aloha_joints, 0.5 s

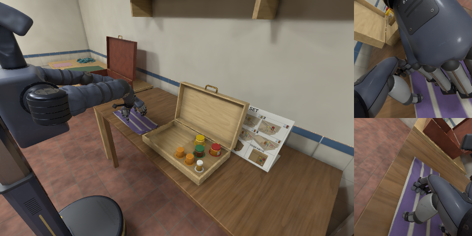R joints 84 -15 -139 47 -19 22 126, 556 172 27, 0 0 -100, 24 97 0, 60, tips 15 9 124, 21 84 125, 4 84 125, -12 85 122, -27 87 110. L joints 76 14 -124 26 -17 55 74, 675 158 28, 14 1 -99, -4 100 0, 59, tips 15 -10 125, 21 -84 125, 4 -84 125, -13 -85 122, -27 -87 110. Torso joints 752. Base. Camera -29 -849 708, 65 56 -51, 66 -75 2
[1.322, 0.239, -2.165, 0.448, -0.297, 0.966, 1.300, 0.62, 0.015, -0.010, 0.125, 0.021, -0.084, 0.125, 0.004, -0.084, 0.125, -0.013, -0.085, 0.122, -0.027, -0.087, 0.110, 1.461, -0.265, -2.432, 0.817, -0.340, 0.385, 2.193, 0.62, 0.015, 0.009, 0.124, 0.021, 0.084, 0.125, 0.004, 0.084, 0.125, -0.012, 0.085, 0.122, -0.027, 0.087, 0.110, 0.752, 0.000, 0.000, 0.000]

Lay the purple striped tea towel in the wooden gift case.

[1.280, 0.213, -2.150, 0.378, -0.295, 0.986, 1.268, 0.61, 0.015, -0.010, 0.125, 0.021, -0.084, 0.125, 0.004, -0.084, 0.125, -0.013, -0.085, 0.122, -0.027, -0.087, 0.110, 1.413, -0.267, -2.408, 0.771, -0.404, 0.399, 2.211, 0.62, 0.015, 0.009, 0.124, 0.021, 0.084, 0.125, 0.004, 0.084, 0.125, -0.012, 0.085, 0.122, -0.027, 0.087, 0.110, 0.752, 0.000, 0.000, 0.000]
